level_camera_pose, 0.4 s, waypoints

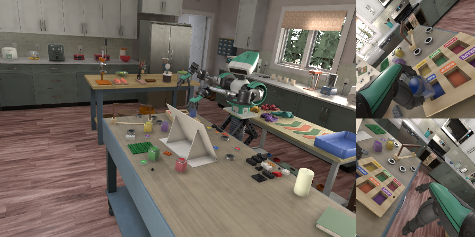R 99 529 2296, 0 100 0, -90 0 -44, 96, tips 15 -12 123, 23 106 124, 6 106 125, -10 40 66, -21 39 60. L 173 647 1998, 0 100 -1, 95 0 32, 50, tips 16 -15 124, 24 -80 125, 6 -80 125, -10 -43 56, -22 -42 51. Base. Camera 770, 3 34 94, 100 -8 0
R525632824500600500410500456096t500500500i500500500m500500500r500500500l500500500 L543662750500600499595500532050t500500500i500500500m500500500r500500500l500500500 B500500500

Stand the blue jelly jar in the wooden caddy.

Rr500501501 L543665755500600499595500531035t502466491i499517497m500517495l501501501
